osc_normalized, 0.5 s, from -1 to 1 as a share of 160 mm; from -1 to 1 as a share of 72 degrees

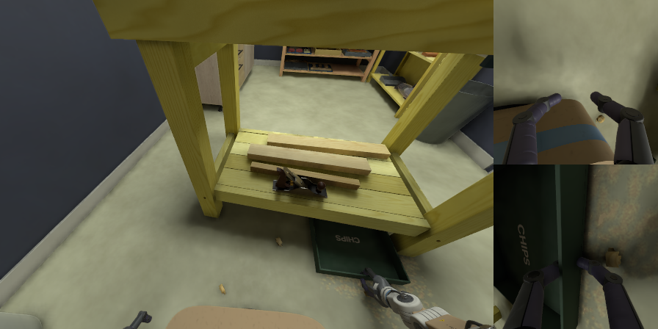R 392 -485 31, 49 -5 -87, -87 6 -49, 4, tips 0 -12 146, 0 9 146. L 176 320 154, 28 0 -96, 96 -1 28, 46, tips 0 31 146, 0 -31 146. Base. Head 4 46. Camera 220 5 880, 69 5 -72, 7 -100 0

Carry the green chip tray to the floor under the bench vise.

[0.001, 0.001, -0.015, 0.004, 0.068, -0.001, 1.00, 0.000, 0.000, 0.000, 0.000, 0.000, 0.000, 0.000, 0.000, 0.000, 0.000, 0.000, 0.000, 0.28, 0.000, 0.000, 0.000, 0.000, 0.000, 0.000, 0.000, 0.000, 0.000, 0.000, 0.000]
